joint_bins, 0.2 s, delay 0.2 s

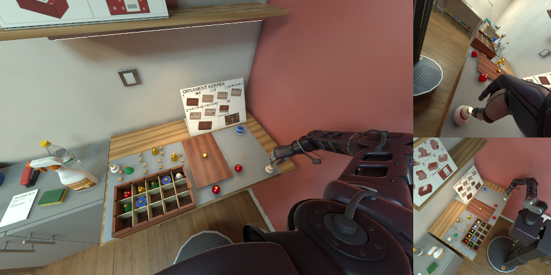R joints 62 79 -112 62 162 -61 -127, 326 -464 99, 2 7 -100, 34 94 7, 9, tips 13 24 105, 13 55 106, 6 37 62, -8 33 56, -18 33 50. Torso joints 827. Base. Head -20 50. Camera 122 -31 704, 60 -22 -77, -34 -94 0

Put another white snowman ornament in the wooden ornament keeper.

115 119 132 115 137 126 119 29 128 128 128 128 128 128 128 128 128 128 128 128 128 128 128 128 128 128 128 128 128
